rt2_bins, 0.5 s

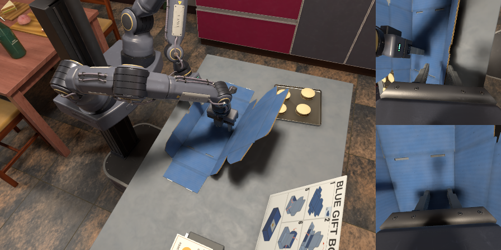R 553 29 866, 1 15 -99, 100 1 1, 44. L 417 53 926, 46 -16 -87, -89 -5 -46, 46. Base. Camera 830 -576 1759, -37 48 -79, 86 50 -10

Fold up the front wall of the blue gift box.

0 129 125 130 181 129 128 185 159 144 128 109 127 123 150 128 128 128
